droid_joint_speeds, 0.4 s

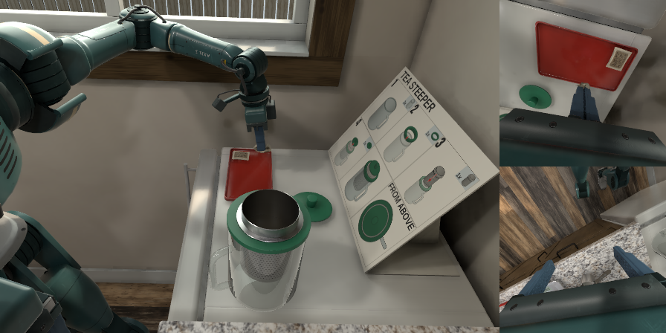R joints 114 51 -92 118 -69 98 -112, 371 -190 250, 0 0 -100, 0 100 0, 110. L joints 101 90 -106 103 -95 76 -150, 401 494 91, 16 3 -99, -27 96 -1, 1. Torso joints 401. Base. Camera 570 -236 592, -21 77 -61, 96 29 4

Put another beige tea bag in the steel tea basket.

[-0.02, 0.00, 0.02, 0.00, -0.01, 0.01, 0.00, 0.00, 0.53, -0.47, -0.28, 0.15, 0.24, 0.29, 0.57, 1.00, 0.000, 0.000, 0.000, 0.000]
